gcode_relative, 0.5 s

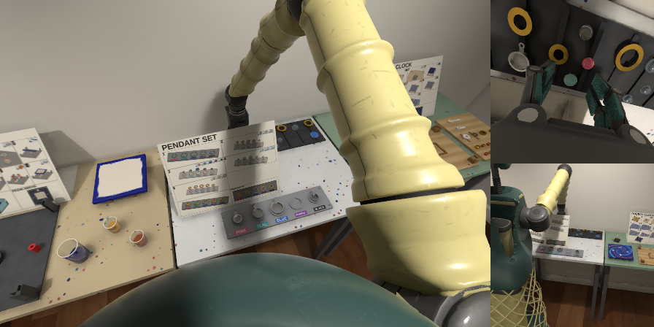R 837 -199 906, -1 -1 -100, 1 -100 1, 66. Base. Head -16 51. Camera 123 -22 1637, 60 -17 -78, -28 -96 0

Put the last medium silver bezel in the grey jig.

G91 G1 X-8.9 Y93.6 Z-20.6 A0.1 B-0.2 C0.2 S66.1
